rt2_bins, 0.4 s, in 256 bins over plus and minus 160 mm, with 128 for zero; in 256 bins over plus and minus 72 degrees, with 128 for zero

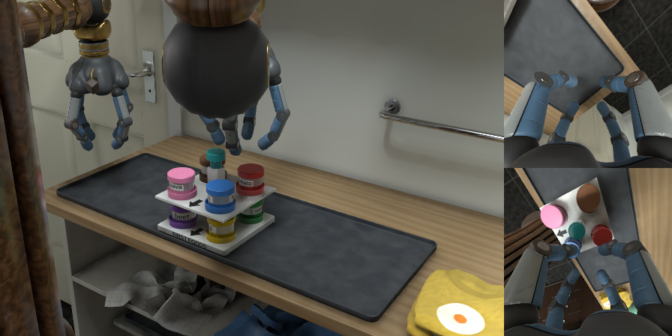R 506 -25 205, 0 0 -100, 28 -96 0, 60, tips 0 -40 179, 40 0 179, 0 40 179, -39 0 179. L 539 347 123, 0 0 -100, -100 9 0, 62, tips 0 41 179, 41 0 178, 0 -40 179, -40 0 178. Base. Camera -342 -539 571, 79 46 -39, 50 -86 1

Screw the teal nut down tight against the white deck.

0 122 62 131 128 128 128 177 128 128 128 128 128 128 128 128 128 128 128 128 128 128 128 128 128 128 174 128 128 128 128 128 128 128 128 128 128 128 128 128 128 128
